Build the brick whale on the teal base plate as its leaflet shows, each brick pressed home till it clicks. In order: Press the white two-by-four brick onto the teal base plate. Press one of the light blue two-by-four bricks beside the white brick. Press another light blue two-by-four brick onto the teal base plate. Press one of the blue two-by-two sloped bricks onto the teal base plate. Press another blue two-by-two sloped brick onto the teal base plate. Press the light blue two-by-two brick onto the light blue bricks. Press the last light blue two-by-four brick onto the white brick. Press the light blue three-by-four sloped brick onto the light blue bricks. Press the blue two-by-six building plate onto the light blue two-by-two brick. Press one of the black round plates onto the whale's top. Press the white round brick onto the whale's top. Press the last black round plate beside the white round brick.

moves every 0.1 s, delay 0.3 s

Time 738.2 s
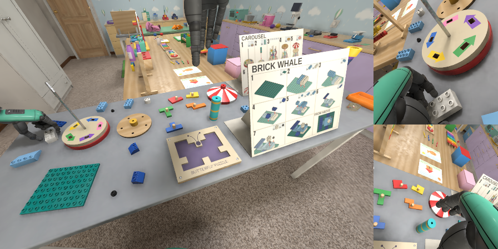C544 R504523333500600500507500600096t515488623i521606624m504606625r487607622l472604602e578504279 L355597336500600500427500432027t515483624i515424625m506456574r490460566l479461559e376541251 E505528

Lt500496500i500504500
Lt500496500i500504500
Li500504500
Lt500496500i500504500
Lt500496500i500505500
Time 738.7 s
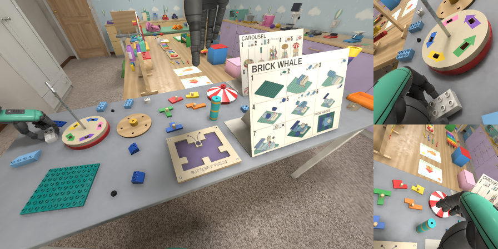C544 R504523333500600500507500600096t515488623i521606624m504606625r487607622l472604602e578504279 L355597336500600500427500432020t515477624i515429625m506456574r490460566l479461559e376541251 E505528

Lt500495499i500505499
Lt501483495i502517495m500500497r500500498l500500498
Lt503472490i505528489r500500497l501500497
Lt503469488i505530488m500500497
L500498500t503469488i504531487m500500497r500500497l501499497
L500489499m500500497r500500497
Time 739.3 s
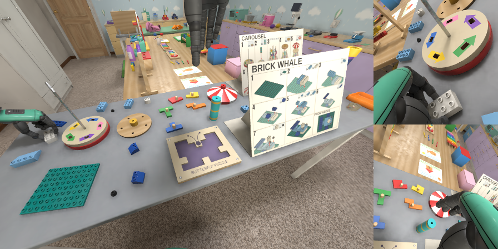C544 R504523333500600500507500600096t515488623i521606624m504606625r487607622l472604602e578504279 L355597336500600500427500432015t515474624i515432625m506456574r490460566l479461559e376541251 E505528

L502478498t506470489m500500497l500500498
L509469492500502500500m500500497r500500497l500500498
L519467485500504500500
L530475475500507500500t505469488m500500497r500499497l500499498
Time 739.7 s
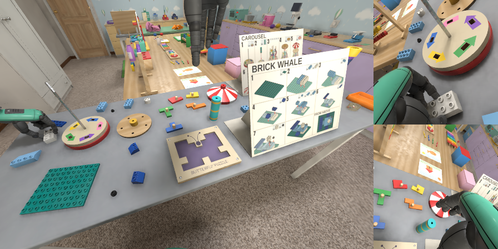C544 R504523333500600500507500600096t515488623i521606624m504606625r487607622l472604602e578504279 L355595336500600500427500432013t513473624i517433625m506456570r490460562l479460555e376541251 E505528

L539485468499510499500
L543494465499512499500m500500497r500499498l500499498
L545499464499513499500e496488465
L545501464500513499500
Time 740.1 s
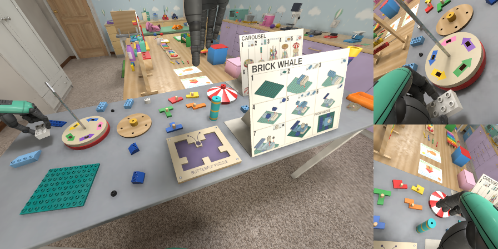C544 R504523333500600500507500600096t515488623i521606624m504606625r487607622l472604602e578504279 L362584331499600501424500436013t515473624i516433625m506456566r490460559l479460553e373536242 E505528

L545500464500513498500m500499499r499499499l500499499
L544500464499513499500
L544500464499512499500
L544500465500512499500
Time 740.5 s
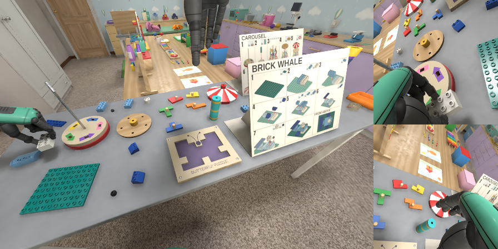C544 R504523333500600500507500600096t515488623i521606624m504606625r487607622l472604602e578504279 L380582317499600500414499450013t516473624i516433625m506456564r490459557l478459551e371530226 E505528

L544501465500513499500
L540504468499513499500e503497485
L535508472499512499500e502500489
L527514479499511499500
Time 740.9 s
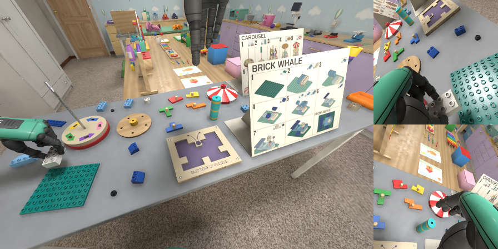C544 R504523333500600500507500600096t515488623i521606624m504606625r487607622l472604602e578504279 L398582303499600500406499466014t516473624i516433625m506455563r490458556l478458551e372525215 E505528

L518519486500510499500
L509520493500506499500
L504517497500503499500
L501509499
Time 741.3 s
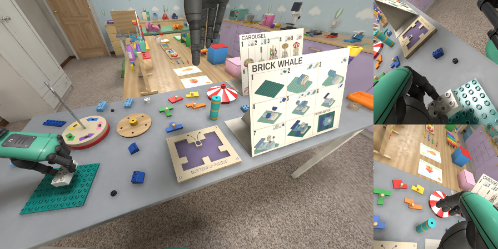C544 R504522333500600500507500600096t515488623i521606624m504606625r487607622l472604602e578503279 L412585291499600500402499482014t516473624i516433625m506455563r490458556l478458551e373524210 E505528

L500503500
hold
hold
L501502501500499501500
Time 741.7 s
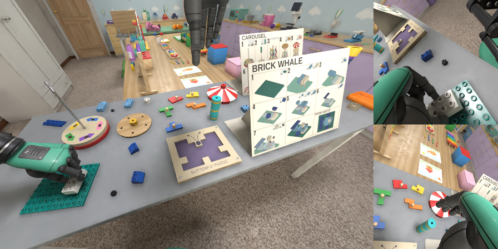C544 R504523333500600500507500600096t515488623i521606624m504606625r487607622l472604602e578504279 L415592289500600500401500488014t516473624i516433625m506455563r490458556l478458551e373525211 E505528

L501504502500498501500
L501504501
L500503500
L500503500
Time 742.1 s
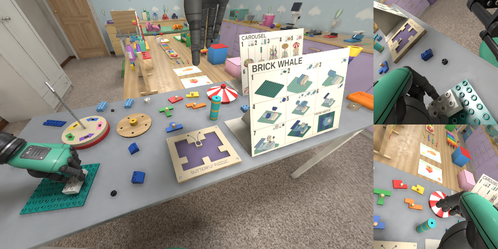C544 R504523333500600500507500600096t515488623i521606624m504606625r487607622l472604602e578504279 L415593290500600500401500487014t516473624i516433625m506455563r490458556l478458551e373525212 E505528

L500504500
hold
hold
L500502500
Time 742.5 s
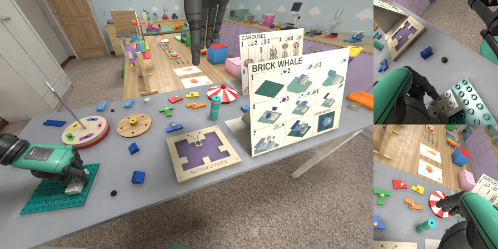C544 R504523333500600500507500600096t515488623i521606624m504606625r487607622l472604602e578504279 L415594290499600500401500486014t516473624i516433625m506455563r490458556l478458551e373525212 E505528

L500506500
L500510500
L500512500
L500513500
Lt503469488r500499499
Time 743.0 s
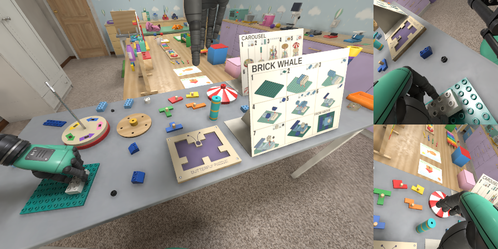C544 R504523333500600500507500600096t515488623i521606624m504606625r487607622l472604602e578504279 L415595290499600500401500486014t516473624i516433625m506455563r490458556l478458551e373525213 E505528

L499511500
L499511500
L499512500
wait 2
L499512500
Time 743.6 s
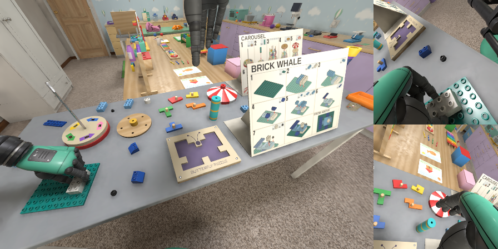C544 R504523333500600500507500600096t515488623i521606624m504606625r487607622l472604602e578504280 L415596291499600501401499486014t516474624i516434624m506455563r490457556l478458551e372525214 E505528

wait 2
L500501501t501483496i502515496
Lt501500500i500501500
L501501501t500501500i500499500
L501498500t500501500i500499500
L501488500t499501500i500498500
L500477502t500502500i500498500
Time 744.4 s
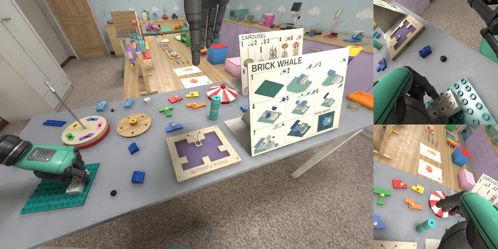C544 R504523333500600500507500600096t515488623i521606624m504606625r487607622l472604602e578504279 L415595290499600500401499486015t516475624i516433625m506455563r490457556l478458551e373525213 E505528

L502469512500496500500t500508499i500492500m500501504r500501504l500501503
L504467524500491500500t499507500i499493500m500502507
L506475539500486500500t499504500i499495500m500502508r500502507l501502506
L507485550500481500500m500500506r500501504l501501503
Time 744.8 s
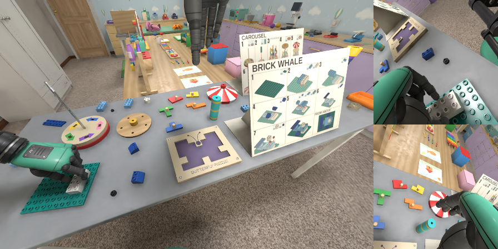C544 R504522333500600500507500600096t515488623i521606624m504606625r487607622l472604602e578503279 L415591291499600500401499487019t516477624i516431625m506455563r490457556l478458551e373524212 E505528

L509494556500478500500m500499504r500500502
L509498557500478500500m500499503r500500502l500500502
L509500557500478500500
L509500557501477500500r500500502
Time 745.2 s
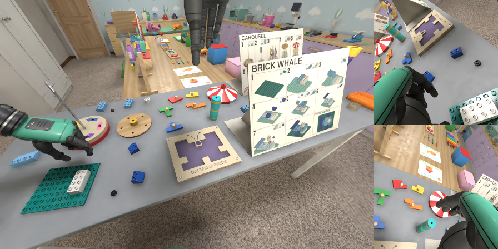C544 R504522333500600500507500600096t515488623i521606624m504606625r487607622l472604602e578503279 L417581305499600500405499468027t515483624i515424625m506457571r490459562l478460556e371527221 E505528

L509501557501477501500r500500502l500500502
L509501557501478501500
L509500558501478501500e516513545
L508500558501477501500l501501501
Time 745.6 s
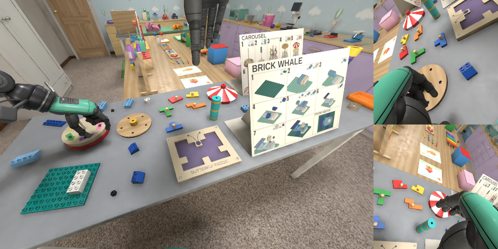C544 R504522333500600500507500600096t515488623i521606624m504606625r487607622l472604602e578503279 L421580328500600499420499441027t515483624i515424625m506456574r490459564l478460558e372534238 E505528

L505499558501477501500
L502500557501478501500r500500501
L497500558502478501500
L493500557502477501500
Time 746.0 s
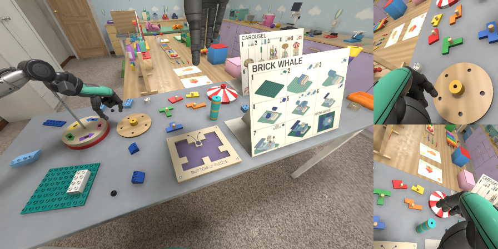C544 R504522333500600500507500600096t515488623i521606624m504606625r487607622l472604602e578503279 L424580352500600499442499418027t515483624i515424625m506456574r490459565l478460559e378540257 E505528

L489502552501477501500
L487504546501478501500
L489511535502480501500
L492517525502482501500
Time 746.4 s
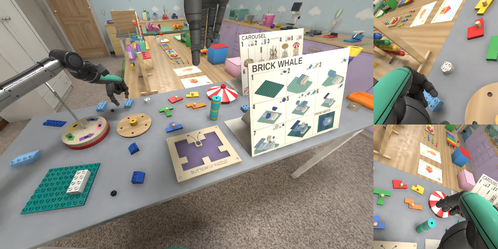C544 R504523333500600500507500600096t515488623i521606624m504606625r487607622l472604602e578503279 L423580375501600499470499405027t515483624i515424625m506456574r490459566l479461560e390543274 E505528

L495520514501488502500e511501508
L497518506501494502500
L498511501
hold
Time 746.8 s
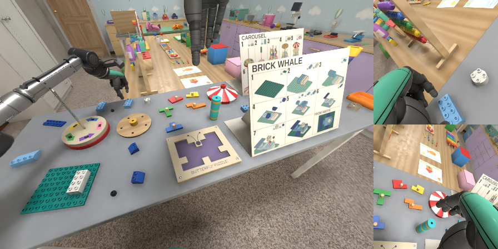C544 R504523333500600500507500600096t515488623i521606624m504606625r487607622l472604602e578503279 L419584390501600499498499400027t515483624i515424625m506456574r490459566l479461560e401543284 E505528

L499500499500500500500
hold
hold
hold
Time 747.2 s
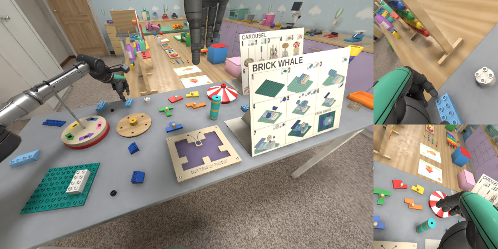C544 R504522333500600500507500600096t515488623i521606624m504606625r487607622l472604602e578503279 L419589392500600500504500400027t515483624i515424625m506456574r490459566l479461560e402543285 E505528

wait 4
Lt500506500i500494500
Lt500512500i500488500
Lt500515500i500485500
hold
hold
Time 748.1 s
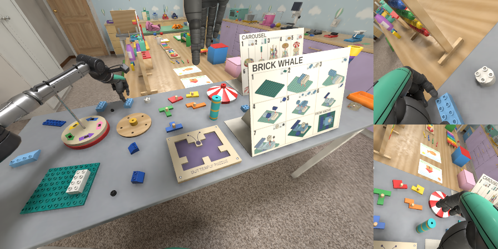C544 R504522333500600500507500600096t515488623i521606624m504606625r487607622l472604602e578503279 L418589392500600500503500400029t515484624i515423625m506456574r490459566l479461560e402543285 E505528

hold
hold
hold
L499503499
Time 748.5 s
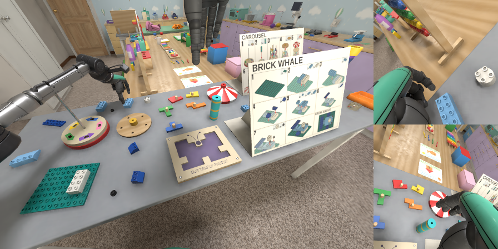C544 R504522333500600500507500600096t515488623i521606624m504606625r487607622l472604602e578503279 L418589392500600500503500400051t515498624i515408625m506456574r490459566l479461560e402543285 E505528

L498509499
L498513499
L499514500501499500500
L500513500
L500510500500500500500
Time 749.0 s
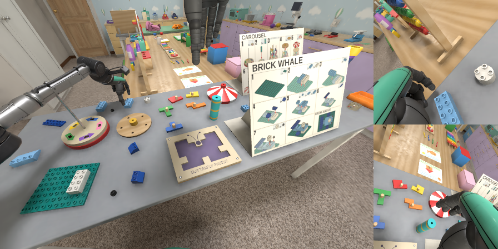C544 R504522333500600500507500600096t515488623i521606624m504606625r487607622l472604602e578503279 L418592391500600500504500400051t515499624i515408625m506456574r490459566l479461560e402544284 E505528

L501506500
hold
hold
hold
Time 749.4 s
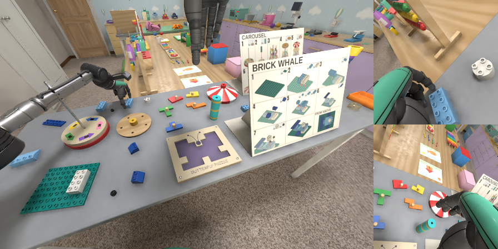C544 R504522333500600500507500600096t515488623i521606624m504606625r487607622l472604602e578503279 L418596392500600500504500400051t515499624i515408625m506456574r490459566l479461560e402546284 E505528

Lt500494500i500507500
hold
Lt500494500i500507500
Lt500495500i500506500
Lt500495500i500506500
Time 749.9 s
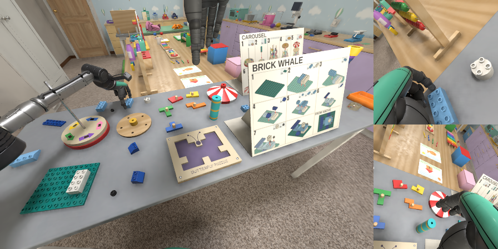C544 R504522333500600500507500600096t515488623i521606624m504606625r487607622l472604602e578503279 L418597392500600500504500400047t515496624i515412625m506456574r490459566l479461560e403546284 E505528

Lt500499500i500502500
Lt501486500i501513500m500500499r500500498l500500498
Lt502474497i503525497m500500497r500500497
Lt503465494i504533493l501500497
Lm500500497r500500497
L500495499t503465493i503534492m500500497r500500497l501499497
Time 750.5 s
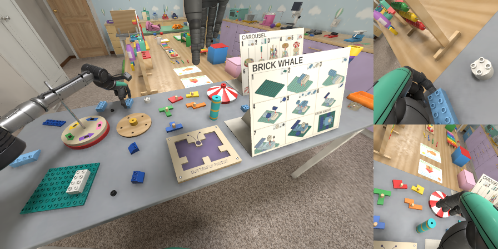C544 R504522333500600500507500600096t515488623i521606624m504606625r487607622l472604602e578503279 L418597392500600500504500400040t515492624i515417625m506456574r490459566l479461560e403546284 E505528

L500486498m500500497
L504478491m500500497r500500497l500500498
L510475480500501500500m500500497l500500498
L516477469500502500500
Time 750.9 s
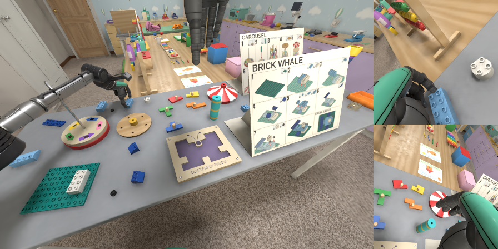C544 R504522333500600500507500600096t515488623i521606624m504606625r487607622l472604602e578503279 L418596391500600500504500400038t515490624i516418626m506456570r490460562l479461556e402546284 E505528

L520481461500503500500m500500497r500499497l500499498
L522486457499504500500
L522489457499505500500e479493478
L520491461499505500500m500499498r500499499l500499499
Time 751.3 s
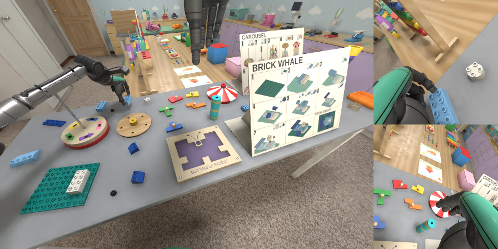C544 R504522333500600500507500600096t515488623i521606624m504606625r487607622l472604602e578503279 L422587385500600501503501400038t515490625i516418626m506456566r490460559l479460554e396544279 E505528

L517492466499505499500
L515495472498504499500
L512496477498503500500t504466493r499499499l500499499
L508497484499502500500
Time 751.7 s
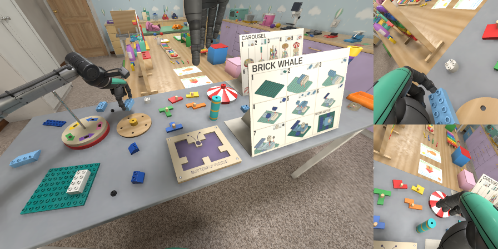C544 R504523333500600500507500600096t515488623i521606624m504606625r487607622l472604602e578504279 L430582368499600501497501400038t515490625i516418626m506456564r490459557l479459552e387542270 E505528

L504498492
hold
hold
hold
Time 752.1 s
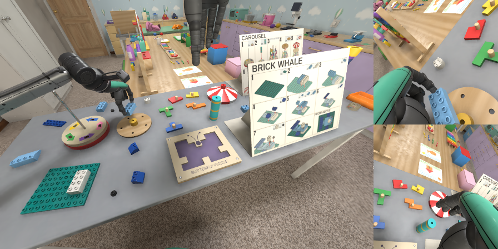C544 R504523333500600500507500600096t515488623i521606624m504606625r487607622l472604602e578504279 L436580359500600500492500400038t516490625i516418626m506455563r490458556l478458551e384541266 E505528

B497498503
B489493514
B478485528
B468477543
